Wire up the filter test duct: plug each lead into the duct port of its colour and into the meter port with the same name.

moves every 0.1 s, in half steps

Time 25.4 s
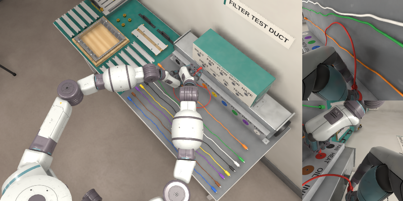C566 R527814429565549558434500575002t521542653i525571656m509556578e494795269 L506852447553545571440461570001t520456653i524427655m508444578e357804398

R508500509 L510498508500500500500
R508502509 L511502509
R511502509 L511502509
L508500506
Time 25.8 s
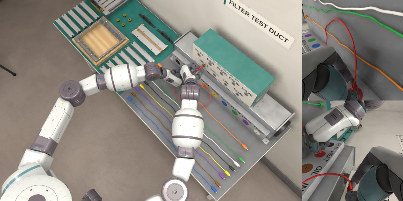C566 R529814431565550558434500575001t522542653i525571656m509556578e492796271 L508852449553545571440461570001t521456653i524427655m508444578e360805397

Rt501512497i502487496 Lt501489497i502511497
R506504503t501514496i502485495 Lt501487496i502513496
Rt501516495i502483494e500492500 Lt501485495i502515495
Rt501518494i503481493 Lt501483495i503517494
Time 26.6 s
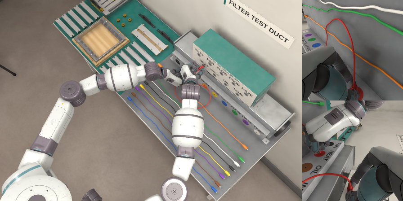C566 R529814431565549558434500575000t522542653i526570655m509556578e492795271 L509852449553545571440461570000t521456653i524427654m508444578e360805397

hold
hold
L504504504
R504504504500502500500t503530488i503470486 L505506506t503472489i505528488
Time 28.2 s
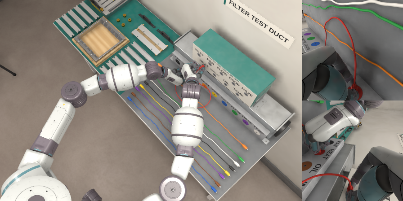C566 R530814432566549557434500576000t521543653i525570655m509556578e491795273 L510852451553545572440461570000t520455653i524428654m508444578e362806397

L509508510
R508508506
hold
Rt504525491i504475490 Lt503476491i504523491
R507506505t501509497i501491497 L505506509t501492498i501508498
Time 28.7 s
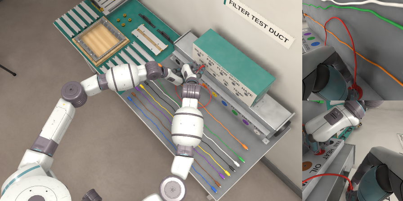C566 R530814432566549557434500576000t521543653i524570655m509556578e491795273 L510852451553545571440461570000t520455653i524427654m508444578e362805397

R506504503t501500500i501500500 L504504507t500501500i500499500
R503504503t500499500i501500500 L503504506
R501502501i500501500 L500502503t500501500
R500502500t500499500 L499500499i500500499
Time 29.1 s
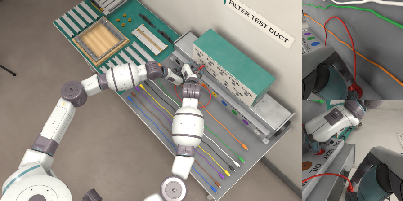C566 R530814432566549557434500576004t521540653i525573656m509556578e491795273 L510852451553545571440461570002t520457653i524425655m508444578e362805397

R496500496t500498500i500502500 L494498497t501502500i500498500
R486498488500502500500t500494500i499508499m500498503 L489492491500498500500t501506500i499495500m500502503
R476494479m500499505 L480484483500496497500t501506500i499494500m500500505
R461490468500502500500t501498500i499505499m500499510 L470474473500494497500i499496500m500501510
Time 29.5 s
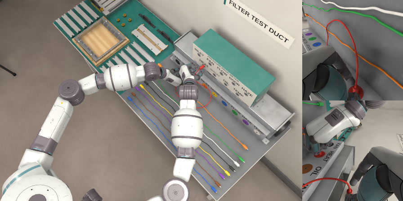C566 R527813429566549556435500576012t521535653i524580655m509555582e493794269 L507850449552545573438462568010t521463653i523419654m509445582e358803398

R451488458500504500500t500501500i499501500 L459468467500492497500i500499500m500500506
R439488444500506500500t500502500m500501505 L452464465499484496500i500502500e440462514
R436490432500510500500t500501500m500500503 L448466469499476493500m500500503
R442496418501518501500m500500503 L454474479499470490500
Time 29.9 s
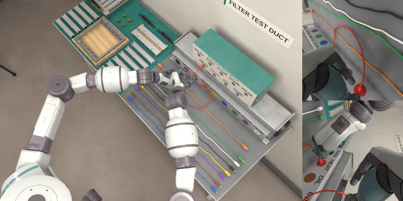C566 R514811416570548552440500580010t521537653i523580655m509554590e500790257 L496843442544543579428464559010t521464653i523420654m509446589e347797401

R459504410501526501500 L465488491498468489500m500500503
R495514413501532501500m500500502 L477496504498466489500m500500503
R527520422501536501500m500500502 L484500512501464489500
R552526432500540500500e513522467 L486504515501464489500m500500502
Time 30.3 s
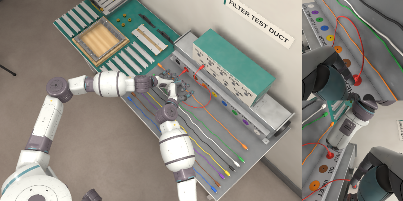C566 R515814398580548536460498592010t521537653i523580655m509554593e505796245 L491842443527540587413471540010t521464653i523421654m509446592e343801402

R564530440500540500500e508518479 L488504516499464487500e511524498
R570532443500540500500e507518483 L488504516499464487500e516520497
R572532443501540499500e505520485 L489502518502466487500
R571532441501540499500e503520489 L489504518501466489500
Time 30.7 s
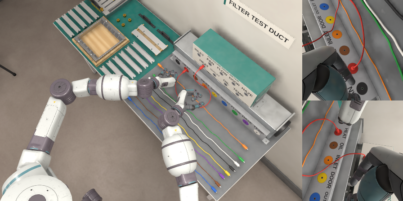C566 R527819387586548516483496599010t521537653i523580655m509554593e507799241 L488842447510539591404479520010t521464653i523421654m509446593e345805401

R572532443500542500500e502518490 L489504518501464489500
R572530443500542500500e500516497 L489504518501464489500
R574532444500540500500e500516497 L489506518501464489500
R574532444501540499500e499518501 L489504521501466489500
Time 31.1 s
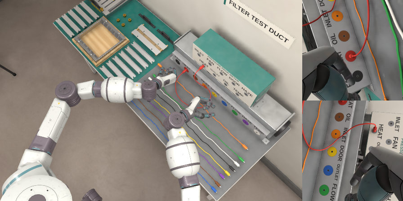C566 R544826372587548490515495599010t521537653i523580655m509554593e507803239 L484843451488540591401489492010t521464653i523421654m509446593e351809400

R572532443501540499500e498514504 L489504518501466489500
R572532443500540500500e497514506 L486504521501464489500
R574532442500540500500e497514508 L488506519501464489500
R574536444500540500500e495514512 L490506522501466489500
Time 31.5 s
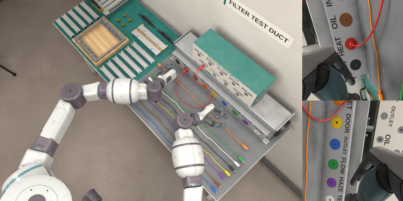C566 R559831359581548467542493591010t521537653i523580655m509554593e507806239 L480844455469542585406497467010t521464653i523421654m509446593e358812397

R572540446500540500500e493516517 L490508522501466489500
R572546451500540500500e490520525 L490510525499466490500
R569554457500538500500e487524530 L492516526499466490500
R557564468500534500500e484526539 L496522528500470492500
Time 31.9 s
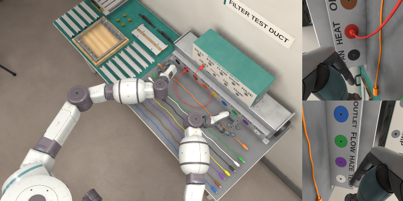C566 R573841349569548446565492576010t521537653i523580655m509554593e506810243 L477847460453546575416504445010t521464653i523421654m509446593e367814394

R547566477500528500500 L499524528502474493500
R533558489500522500500 L499522525500480494500
R522548494500516500500 L499520520500486494500
R510528499 L499512511
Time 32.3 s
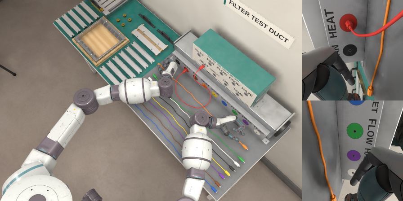C566 R579852346561549437575491566010t521537653i523580655m509554593e502815251 L477851465445548568425507434010t521464653i523421654m509446593e374817390

L500504503501498499500
L500498500
hold
hold
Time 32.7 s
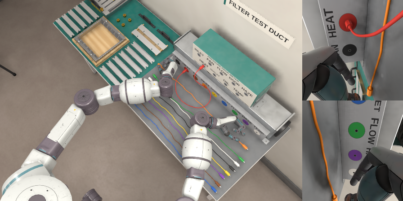C566 R579852346561549437575491566010t521537653i523580655m509554593e502816251 L477851465445548568425508434010t521464653i523421654m509446593e375817390

hold
L499500501
R499500501
hold
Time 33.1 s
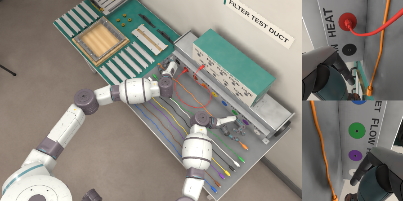C566 R579852346561549437575491566010t521537653i523580655m509554593e502816251 L477851465445548568425508434010t521464653i523421654m509446593e375817390

hold
hold
R502512490
R502522482500502500500 L501502499
R504528478 L508520490499498501500
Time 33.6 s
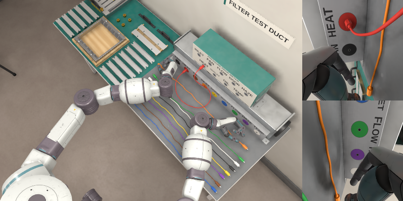C566 R579855344560549437575491565010t521537653i523580655m509554593e502817250 L477852465445548568425508434010t521464653i523421654m509446593e375817390

R504526480 L514538482
R507530483 L509546489
R508532488 L499538501
R508524488 L489524512
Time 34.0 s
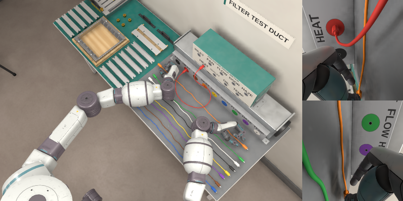C566 R580860341560549437575491565010t521537653i523580655m509554593e503820247 L478859463444548568426507434010t521464653i523421654m509446593e377821388

R511514485 L485514516
R515506481e506496486 L482506516
R516506482 L484506515
R515504484 L486504515
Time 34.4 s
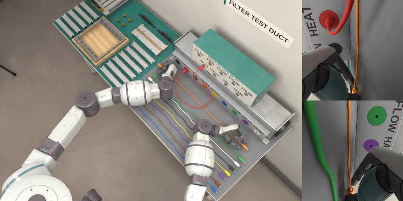C566 R582863338560548437575491565010t521537653i523580655m509554593e503820244 L475861466444548568425507434010t521464653i523421654m509446593e375822389

R511506488500500500500 L489504515
R507504493 L492504510t501500500
R503504497t502500500 Lt502500500e500496503
Rt503500501 Lt502500501
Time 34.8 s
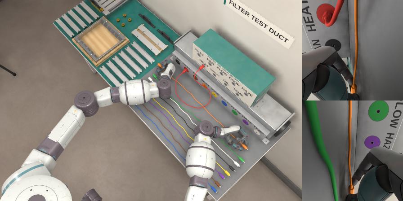C566 R584863336560548437575491565010t519537653i523580655m509554593e504821243 L473862468444548568426507434009t520463653i523421654m509446593e374822389

L501502501
Rt503503500i501497500m500500499 Lt502494499i501505499m500500498
Rt503510497i502489497m500500497 Lt503487497i502512497m500501496
Rt504518495i503482495m500499496 Lt503480494i503518495
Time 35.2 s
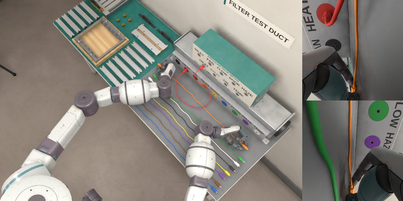C566 R584863336560548436576491565005t520540653i524576654m509554592e504821243 L473862469444548568426507434002t520458652i524426653m509446591e374822389

Rt504519494i503482494m500500496 Lt503483494i503516495m500500496
Rt502515495m500500496 Lt503484495m500500496
Rt502515495i502484494m500500496 Li503516494m500500496
Rm500500496 L501504499500500500500m500500496
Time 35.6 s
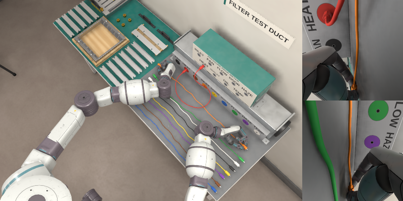C566 R584863336560548437575491565000t521544652i524573653m509554586e504821243 L473862469444548568426507434000t521456652i525427654m509446586e374822390

Ri503483494m500500496 Lt503484495i502517494m500500496
Rt503515495m500500496
R500502500 L501502499m500500497
R497490506m500501497 L503492494
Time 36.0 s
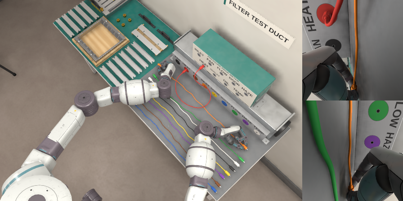C566 R584863336560548437575491565000t521544652i524573653m509554582e504821243 L473862468444548568426508434000t520455652i524427654m509446581e374822390

R489476512497496500500 L506480489500502500500m500499498
R478458520497492500500t502513496i502486495m500501498 L508464479500506500500t503490497i502511497m500499498
R465450526496486501500t501507498i501493498m500501498 L509452471500510500500t503495499i501506499m500499498
R450448534493478501500t501504499i501495499e509470489 L510442464500516500500t502495499m500499499e472472517
